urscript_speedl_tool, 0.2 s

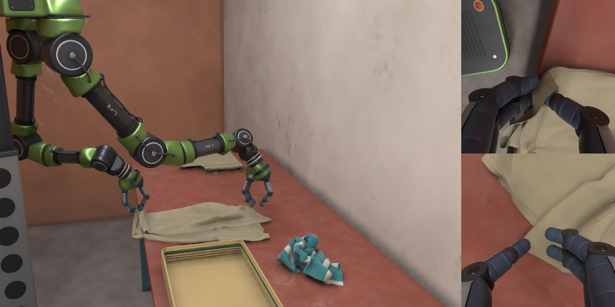R 95 647 1604, -2 100 0, -96 -2 29, 17, tips 0 -18 145, 12 16 146, -12 17 146. L -349 695 1654, 19 98 -1, 91 -17 38, 0, tips 0 5 142, 12 -8 145, -12 -8 145. Base. Camera 1539, 0 28 96, 100 0 0

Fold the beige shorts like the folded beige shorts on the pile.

speedl(in_tool([-0.034, -0.021, -0.012, 0.01, 0.00, -0.07]), a=5) # right
rq_move(204) # right
set_thumb([0.000, -0.015, 0.003]) # right
set_index([0.000, 0.010, 0.002]) # right
set_middle([0.000, 0.012, 0.002]) # right
speedl(in_tool([0.000, 0.000, 0.000, 0.00, 0.00, 0.00]), a=5) # left
rq_move(255) # left
set_thumb([0.000, 0.000, 0.000]) # left
set_index([0.000, 0.000, 0.000]) # left
set_middle([0.000, 0.000, 0.000]) # left
set_base([0.000, 0.000, 0.00])
